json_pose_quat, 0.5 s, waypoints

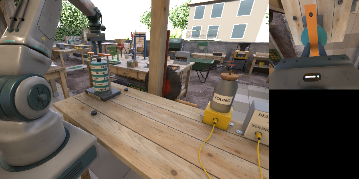R 587 257 304, -1 0 -100, -99 14 1, 27. Base. Camera -32 -388 408, 79 46 -40, 50 -86 -1
{"arm": {"position": [0.587, 0.257, 0.304], "rotation": [0.003, 0.654, -0.756, -0.002], "gripper": 0.027}, "base": [0.000, 0.000, 0.000]}

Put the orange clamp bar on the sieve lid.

{"arm": {"position": [0.587, 0.256, 0.284], "rotation": [0.003, 0.649, -0.761, -0.002], "gripper": 0.000}}
